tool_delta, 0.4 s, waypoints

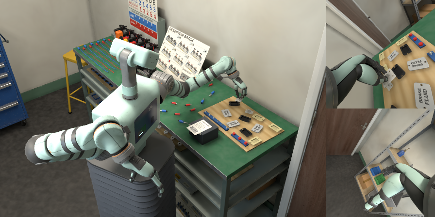R -82 780 665, 0 100 0, 88 0 -48, 81, tips 13 -10 103, 18 89 104, 3 90 105. L 378 1145 1595, 1 100 0, -80 1 60, 2, tips 13 -32 105, 20 -47 105, 5 -46 105. Base. Camera 1284, -3 60 80, 100 4 0

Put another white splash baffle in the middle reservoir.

R500499500500500500500 L483648484499501457498t500498499i501500499m500501499 B500500500
